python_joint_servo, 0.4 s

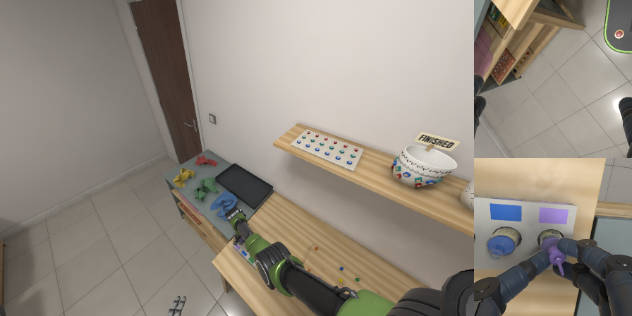R joints -25 29 37 -17 -96 -28, 520 -44 860, 6 8 -100, 55 83 10, 2, tips 0 -10 144, 12 13 147, -12 6 145. L joints -6 -56 137 0 -92 1, 166 213 1011, 48 -5 -88, -87 8 -48, 126, tips 0 75 145, 12 -74 147, -12 -74 147. Torso joints 829. Base. Camera 115 -2 1845, 76 -3 -65, -4 -100 0
right.servo_j([-0.436, 0.509, 0.644, -0.305, -1.672, -0.495])
right.gripper.move(0.002)
right.move_thumb(0.000, -0.010, 0.144)
right.move_index(0.012, 0.013, 0.147)
right.move_middle(-0.012, 0.006, 0.145)
left.servo_j([-0.105, -0.983, 2.397, 0.005, -1.610, 0.015])
left.gripper.move(0.126)
left.move_thumb(0.000, 0.075, 0.145)
left.move_index(0.012, -0.074, 0.147)
left.move_middle(-0.012, -0.074, 0.147)
torso.move(0.829)
base.move(0.000, 0.000, 0.000)

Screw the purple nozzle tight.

right.servo_j([-0.345, 0.535, 0.596, 0.227, -1.697, 0.366])
right.gripper.move(0.000)
right.move_thumb(0.000, 0.005, 0.137)
right.move_index(0.012, -0.001, 0.141)
right.move_middle(-0.012, 0.000, 0.142)
left.servo_j([-0.106, -0.982, 2.397, 0.005, -1.611, 0.015])
